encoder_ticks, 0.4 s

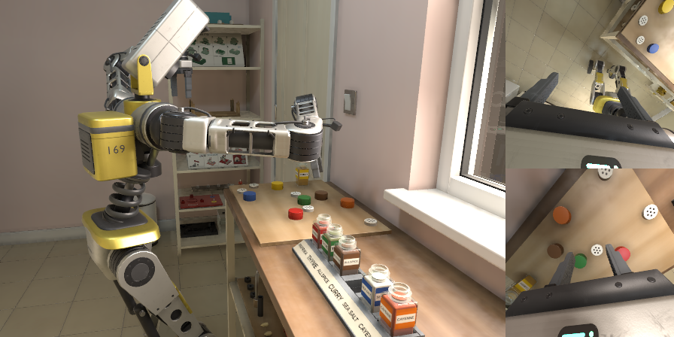R joints 84 46 -74 97 -105 104 -81, 493 -252 140, 13 -17 -98, -79 -62 0, 58. L joints 159 60 -114 114 -45 110 -124, 280 259 360, 0 0 -100, 0 -100 0, 110. Torso joints 409. Base. Camera -340 -1083 452, 56 79 -25, 82 -58 0
3004,2567,1204,3151,850,3236,1132,58,3852,2726,755,3343,1541,3304,631,110,409,0,0,2048

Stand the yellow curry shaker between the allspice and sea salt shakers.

3031,2375,1168,2989,796,3197,1036,58,3852,2727,755,3343,1541,3304,631,110,409,0,0,2048
